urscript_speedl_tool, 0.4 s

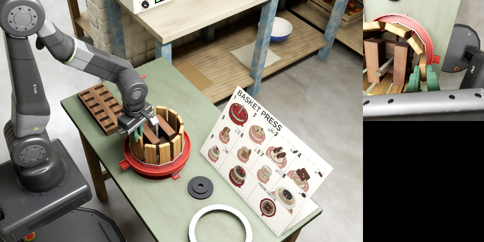R -133 1016 833, -1 100 0, -64 0 -77, 11. Base. Camera 1210, 1 75 66, 100 -1 0

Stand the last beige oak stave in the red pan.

speedl(in_tool([0.000, 0.000, 0.042, 0.00, 0.00, 0.00]), a=5)
rq_move(255)
set_base([0.000, 0.000, 0.000])
